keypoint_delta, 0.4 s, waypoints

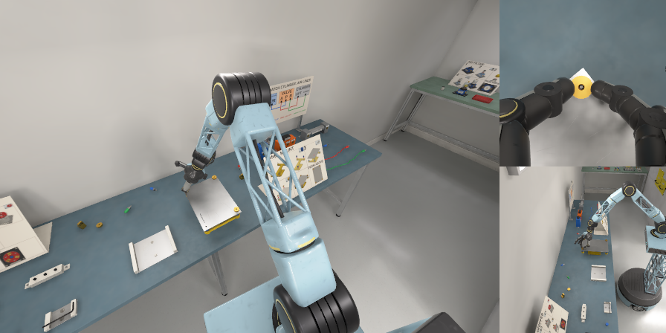R -339 797 716, -48 87 8, 16 0 99, 17, tips 0 -21 175, 30 95 175, 0 19 177, -30 96 176. Base. Camera 927, 0 67 74, 100 0 0

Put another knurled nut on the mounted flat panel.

R471493522574521445526521473t500491501i500519489m500507500r500518489 B500500500
